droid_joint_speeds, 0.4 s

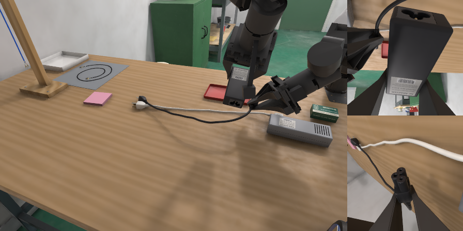R joints 65 10 127 -2 124 -42, 338 5 65, 76 29 -59, -63 11 -77, 17. L joints 33 10 89 52 67 -51, 385 45 160, 16 -58 -80, 99 4 16, 46. Camera 353 539 396, 32 -74 -59, -93 -37 -4

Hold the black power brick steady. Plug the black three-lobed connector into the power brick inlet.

[0.25, 0.76, -0.50, -0.68, 0.44, -0.90, 0.91, 0.00, 0.00, 0.00, 0.00, 0.00, 0.00, 0.52]
